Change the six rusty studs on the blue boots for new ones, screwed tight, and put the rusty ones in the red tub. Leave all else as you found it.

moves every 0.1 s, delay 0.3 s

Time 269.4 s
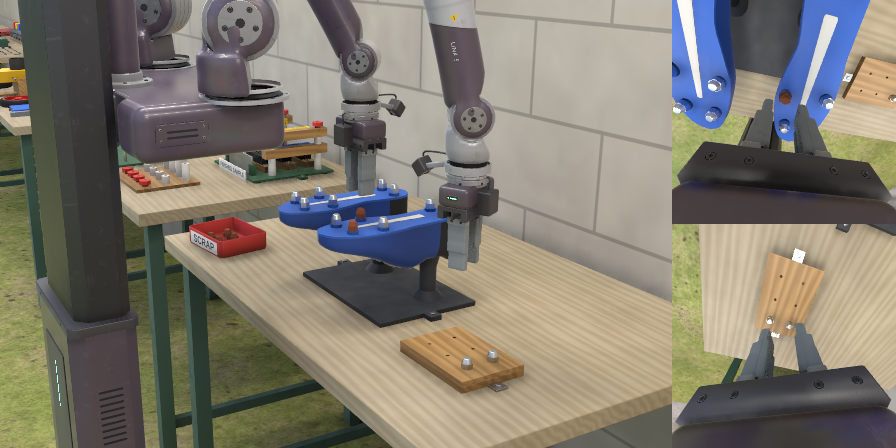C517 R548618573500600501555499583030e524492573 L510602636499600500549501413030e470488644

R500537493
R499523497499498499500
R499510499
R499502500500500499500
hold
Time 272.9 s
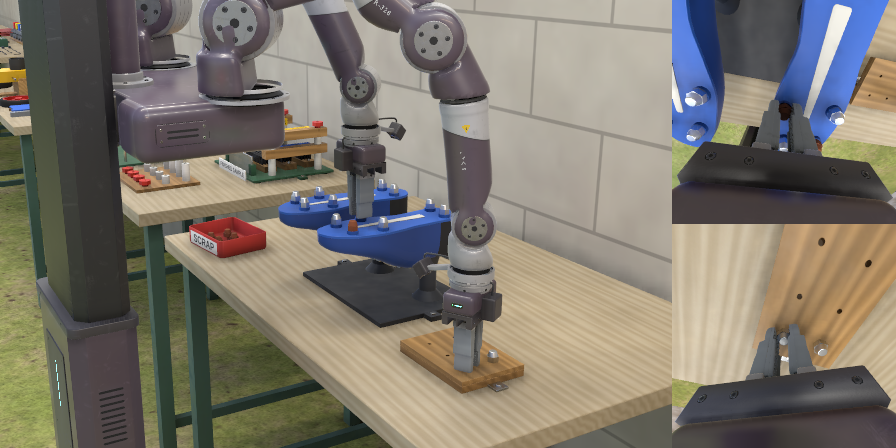C517 R549653563500600500551500586016e532527564 L510613636499600500548500412016e474496642

R499479502503488500500 L499499500500439500500
R499474502503475499500 L499499500500439500500
R498471501501463499500 L498499501500439500500
R498470501500457499500 L498499501499438500500
R498470501500456499500 L498499501499438500500e498502501
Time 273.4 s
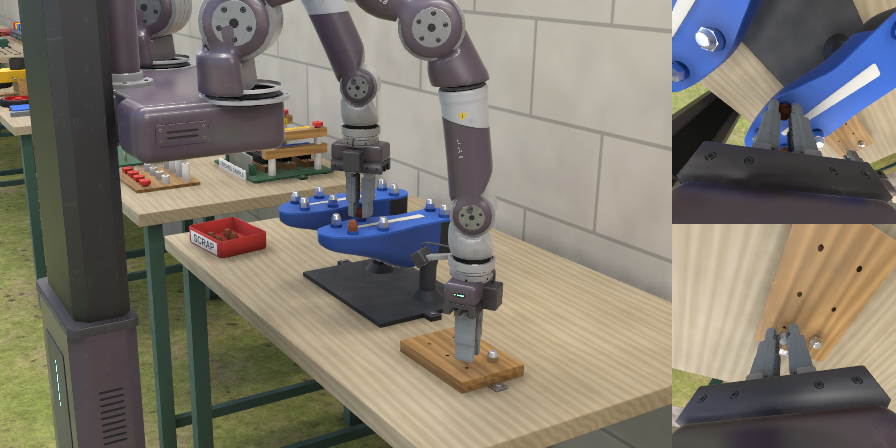C517 R549647564500600502544498590016e531521564 L510613636500600500595500470016e474496642

R498470502500457499500 L498499500499439501500
R497470502500457499500 L498499500499439501500
R497470503500456499500 L498499500499439500500
R498470503500456498500 L498499500500439500500
R497470503500457498500 L498499500499439501500
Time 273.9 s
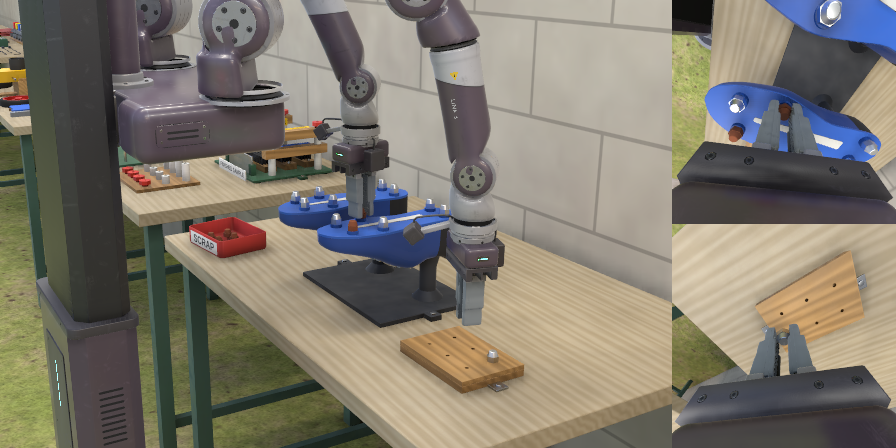C517 R549632564500600503473497596016e526508564 L510613636500600500570500572016e474496643

R496470503500457499500 L498499500499438500500
R496471505500456499500 L498499500499439500500
R496471506500456499500 L498499500499439500500e499501501
R494472509500456499500 L498499500499438500500
R492474511500458499500 L498499500499438500500
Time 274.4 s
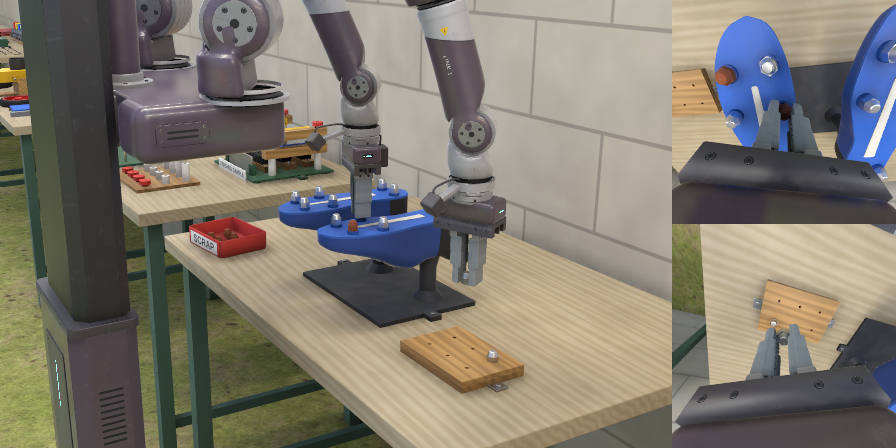C517 R548617565500600503413499549016e519495565 L510613636500600500468500595016e475495642

R491482513498464499500 L498500500499439500500
R491489512497472499500 L498500500499439500500
R494495508497484500500 L498500500499439500500e499501500
R498498503499494500500 L498500500499439500500
L498500500499439500500
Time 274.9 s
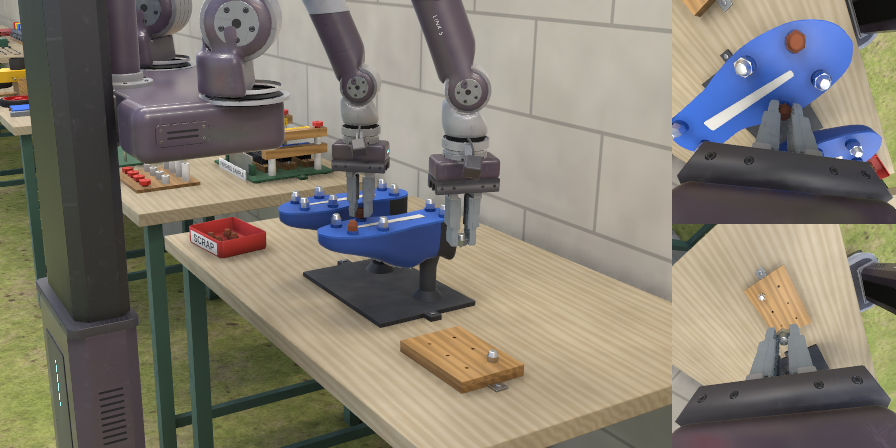C517 R545604570500600502403501477016e512484569 L510613636500600500401500515016e475495642

L499500500499443500500
L499500500500463500500
L499500500500485500500
hold
hold
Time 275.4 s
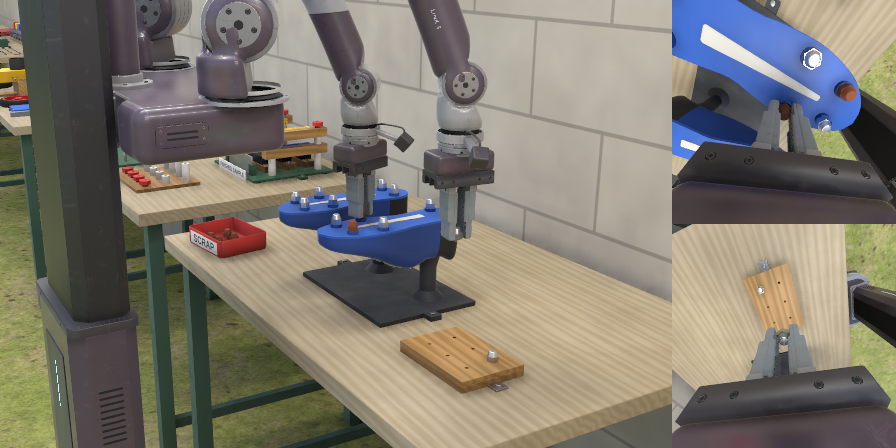C517 R544603572500600500407500463016e511483571 L510612636500600500440500420016e475495642

R498499501502485500500 L499500500500501500510
R498499501505469499500 L499500500500505500509
R499499500504462499500 L499499500500525500500
R499498500501462498500e501501498 L499499500500546500500e497501501
R498498500498463498500 L498499500500558499500
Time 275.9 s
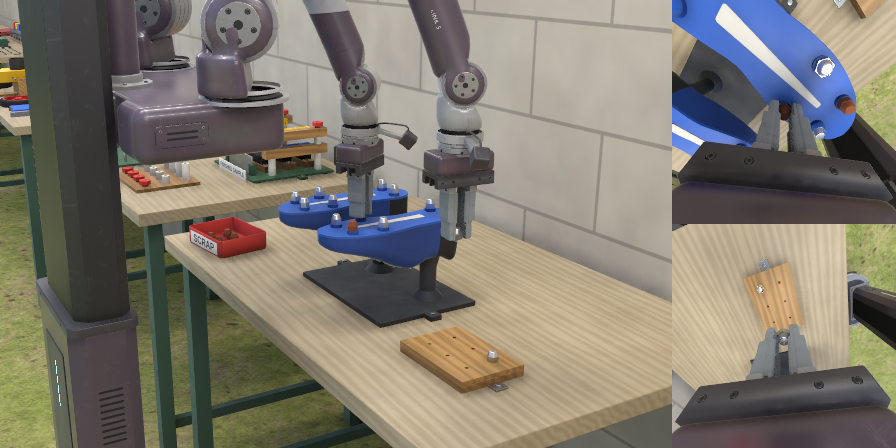C517 R544603572500600501410500456016e511483571 L510613636500600500451500413026e475495642

R498499501496465499500 L499499501499561499500
R498499501496477500500 L499499501500561500500
L499500501500560500500
L498499500500561500500
L498499500500560500500
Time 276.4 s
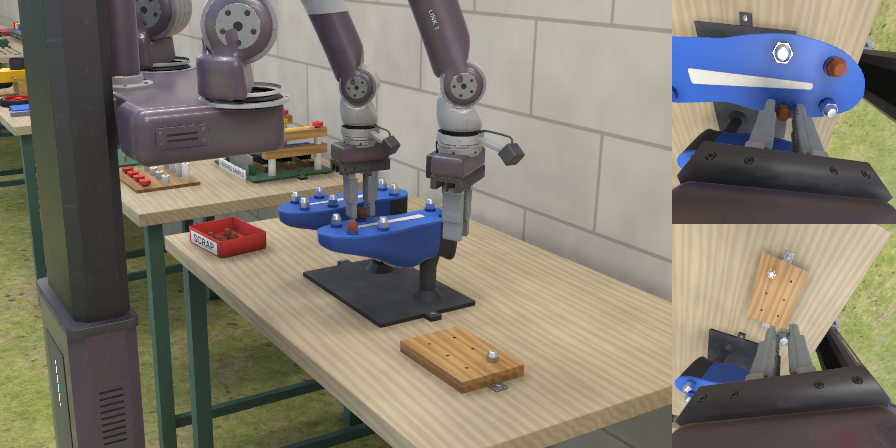C517 R544603572500600501456501410016e511483571 L510613636500600500404500471025e474495642

L498499500500561499500
L499499500500561499500
L499499501500560499500
R499499500 L499499501501560500500
L499499500501561500500
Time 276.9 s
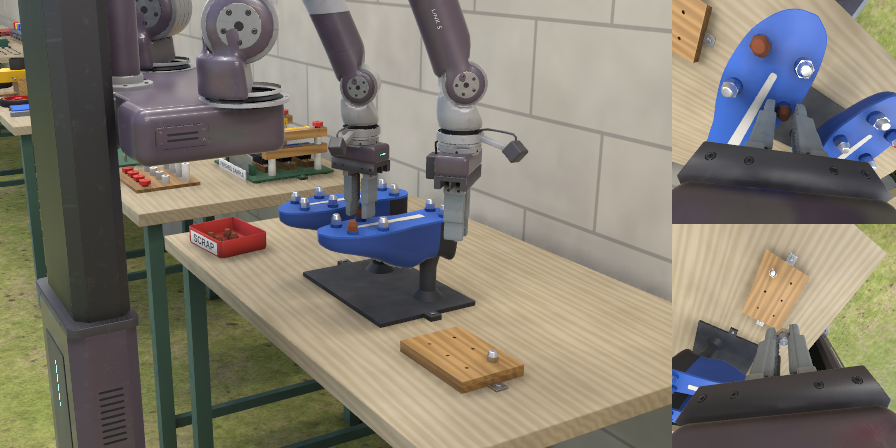C517 R544603572500600500464500407016e511483571 L510613636499600499430500572025e475495642

L499499500500561500500
L498500500500560499500
L498500501500561499500
L498499500500561500500
L498499501500561500500
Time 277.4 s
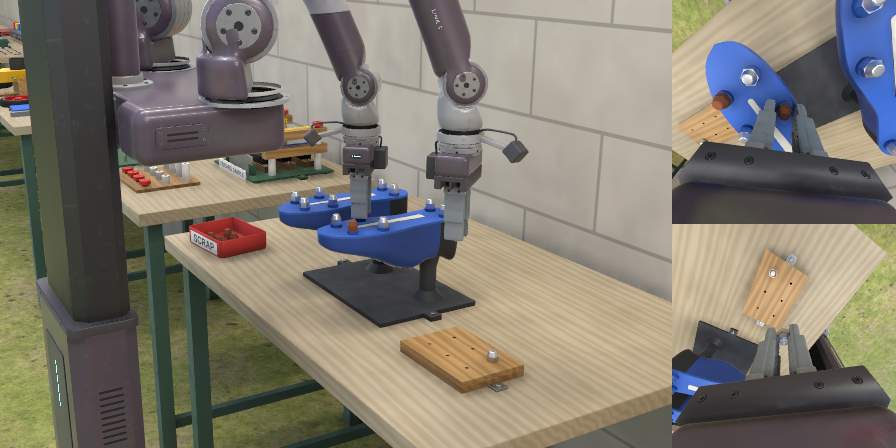C517 R544603572500600500463500407016e511483571 L510613636499600500531501595025e475495642

L499499500500561499500
L499499500500560499500
L499499500501561499500
L498499501501561499500
L498499501500560499500
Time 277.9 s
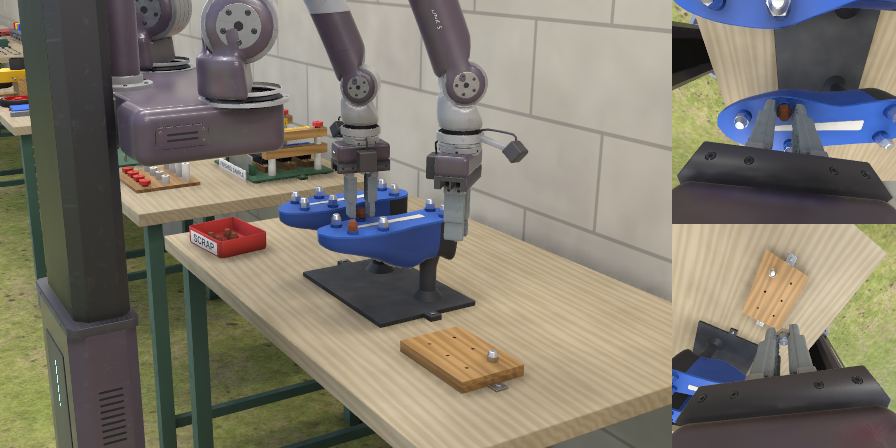C517 R544603572500600500463500407016e511483571 L510613636499600499599501516025e475495642

L499499500500556500475
L499500500500537500500
hold
hold
L499500500500496500500
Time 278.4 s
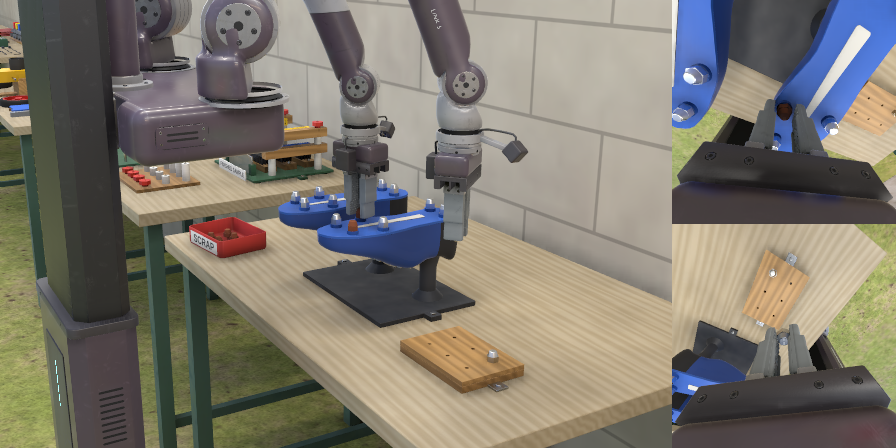C517 R544603572500600500463500407016e511483571 L510613636499600500562500421017e476495642

L499500500500476500500
L499500500500453500500
L499500500500441500500
L499500501500439500500
L499500501500439500500
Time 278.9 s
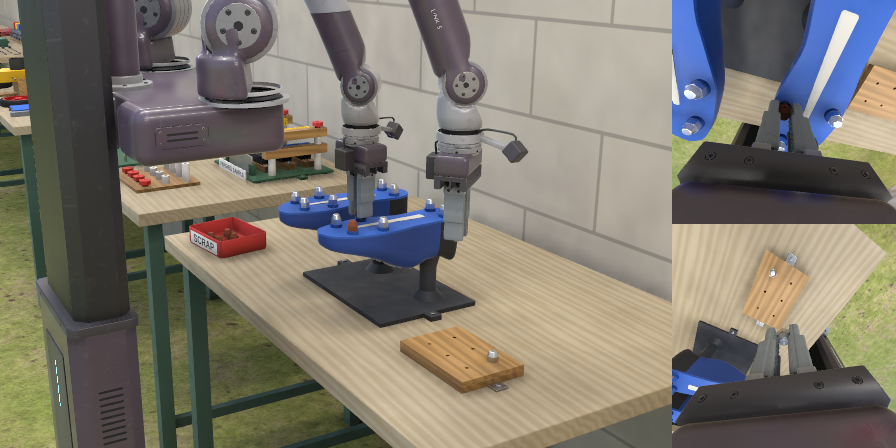C517 R544603572500600500463500407016e511483571 L510613636499600500561500421016e476495642

L498500501500439500500
L498500501500439500500
L498500501499439500500
L498500500499439500500
L498500500499439501500
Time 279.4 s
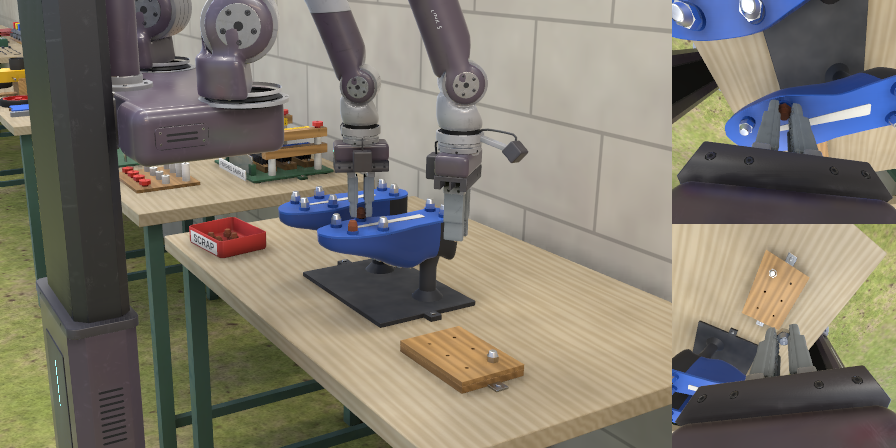C517 R544603572500600500463500407016e511483571 L510612636500600500599500516016e476494642

L498500500500439501500
L498500500500438501500
L498500500499439500500
L498500500499439500500
L498500500499439500500
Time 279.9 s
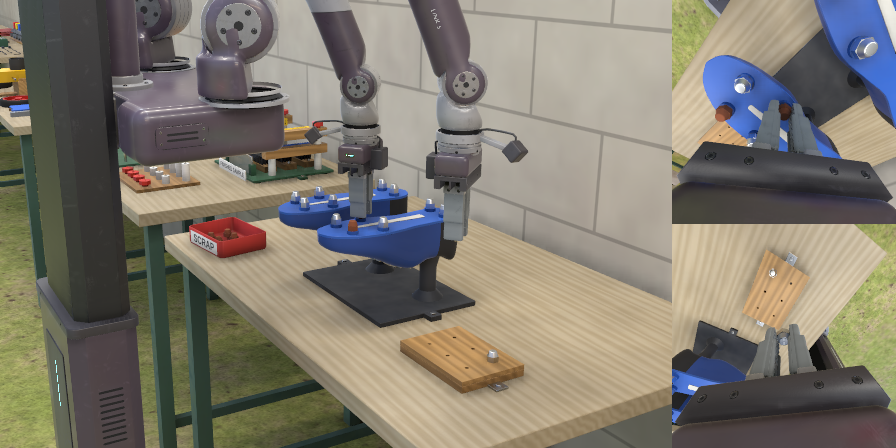C517 R544603572500600500463500407016e511483571 L510612636500600500532500595016e477494642

L498500500499439500500
L498500500499440501500
L498500500499439500500
L498500500499439500500
L498500500499439500500
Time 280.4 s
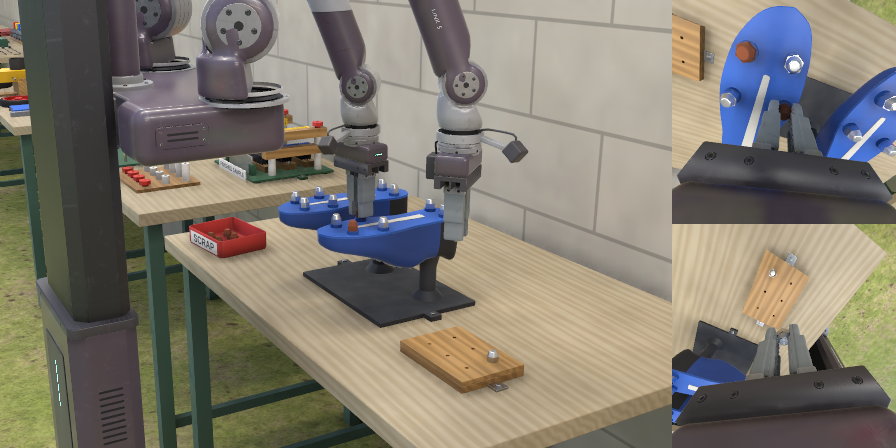C517 R544603572500600500463500407016e511483571 L510612636500600500430500572016e477494642

L498500500499439500500
L498500500499439500500
L498500500499439500500
L499500500500443500500
L499500500500463500500
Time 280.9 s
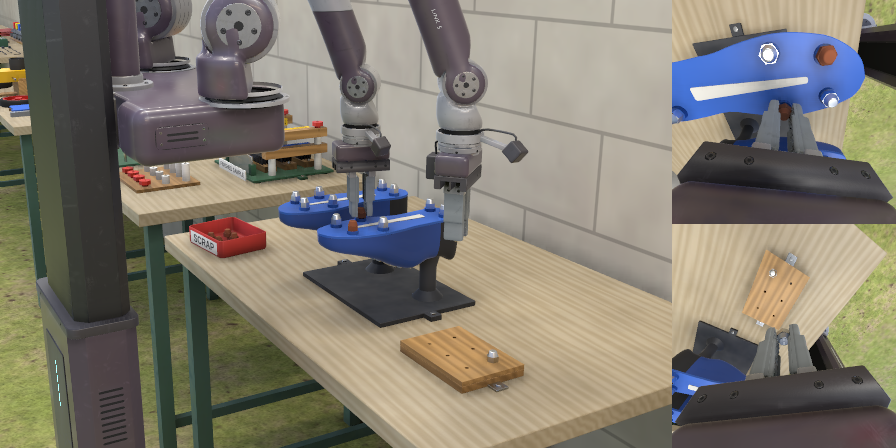C517 R544603572500600500463500407016e511483571 L510612636500600500404500471016e478493642

hold
hold
L499500500500500500500
hold
hold
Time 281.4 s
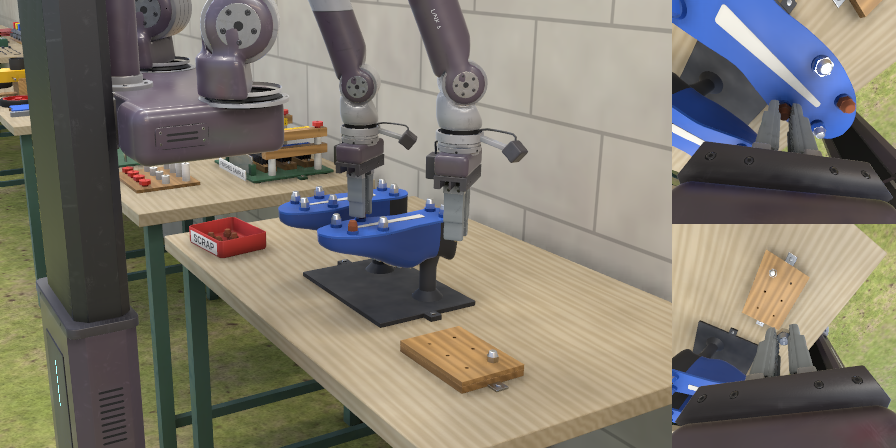C517 R544603572500600500463500407016e511483571 L510612636500600500451500413016e478493642

L499500500499500500510
L499500500500500500509
L499500500500501500500
hold
hold
hold
